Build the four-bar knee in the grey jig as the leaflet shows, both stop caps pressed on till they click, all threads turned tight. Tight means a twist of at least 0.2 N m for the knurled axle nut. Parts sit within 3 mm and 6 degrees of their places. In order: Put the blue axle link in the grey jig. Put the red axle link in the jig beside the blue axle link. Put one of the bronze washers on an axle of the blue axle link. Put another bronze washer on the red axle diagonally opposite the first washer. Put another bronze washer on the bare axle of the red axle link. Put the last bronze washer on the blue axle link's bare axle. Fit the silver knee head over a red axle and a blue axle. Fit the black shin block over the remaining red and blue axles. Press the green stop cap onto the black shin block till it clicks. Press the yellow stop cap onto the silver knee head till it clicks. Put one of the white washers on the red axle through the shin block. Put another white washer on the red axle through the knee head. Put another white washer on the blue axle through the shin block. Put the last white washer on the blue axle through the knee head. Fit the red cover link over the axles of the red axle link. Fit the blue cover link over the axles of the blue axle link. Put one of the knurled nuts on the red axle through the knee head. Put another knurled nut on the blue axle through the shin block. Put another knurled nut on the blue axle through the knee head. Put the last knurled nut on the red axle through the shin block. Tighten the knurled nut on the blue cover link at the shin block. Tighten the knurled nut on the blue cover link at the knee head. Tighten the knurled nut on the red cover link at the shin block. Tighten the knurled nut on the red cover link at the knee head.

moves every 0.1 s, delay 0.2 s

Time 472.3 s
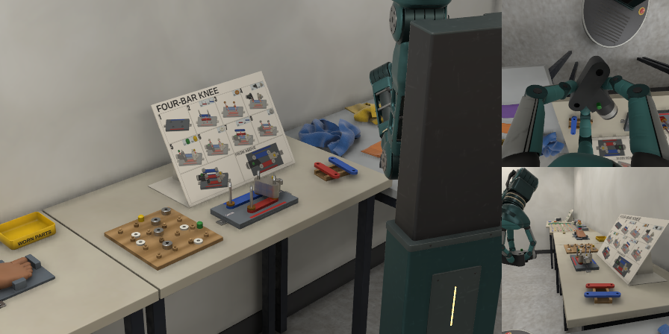C525 R604724738499600500401499485037t500477651i529516652m479512652e589696679

Rt501523489i467478480m531486481 B505500509
Rt501523488i467478480m531486481 B508500519
Rt501523488i467478480m531486481 B511500529
Rt501523489i467478480m531486481 B513500538
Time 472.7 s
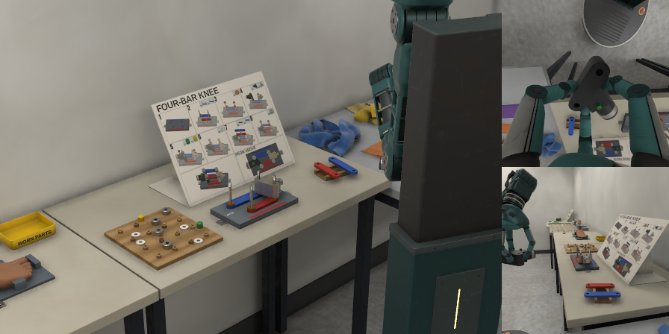C525 R602724738499600499402499483037t500477651i529516652m479512652e589696676

Rt501523489i467478480m531486481 B516500547
R499499500t501523489i467478480m531486481 B518501555
Rt501523488i467478480m531486481 B521501563
Rt501523488i467478480m531486481 B524501568
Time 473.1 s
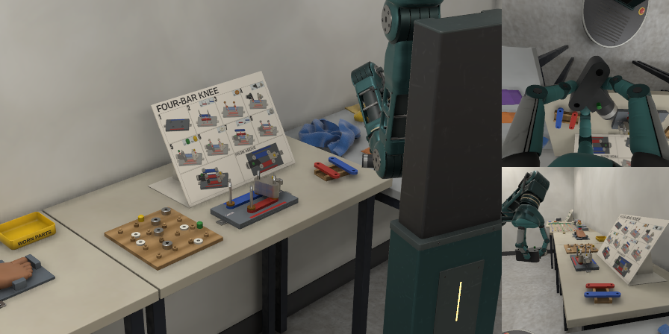C525 R589724743499600499404499471037t500477651i529516652m479512652e585696681

R499499500500499500500t501523489i467478480m531486481 B526501573
Rt501523489i467478480m531486481 B526502578
R499499499t501523488i467478479m531486481 B527502582
Rt501523488i467478479m531486481 B528502582
